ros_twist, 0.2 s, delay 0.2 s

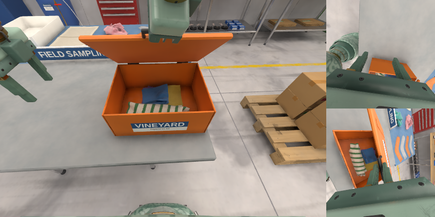R 454 17 358, 64 22 -74, 75 3 66, 13. L 416 328 241, 1 -1 -100, 100 3 1, 70. Base. Head 0 52. Camera 161 0 469, 62 0 -78, 0 -100 0

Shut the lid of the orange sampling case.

right_twist: {linear: {x: -0.062, y: -0.001, z: -0.088}, angular: {x: 0.00, y: 0.14, z: 0.00}}
right_gripper: {position: 0.013}
left_twist: {linear: {x: 0.000, y: 0.000, z: 0.000}, angular: {x: 0.00, y: 0.00, z: 0.00}}
left_gripper: {position: 0.070}
cmd_vel: {linear: {x: 0.000, y: 0.000}, angular: {z: 0.00}}
head: {pan: 0.00, tilt: 0.00}
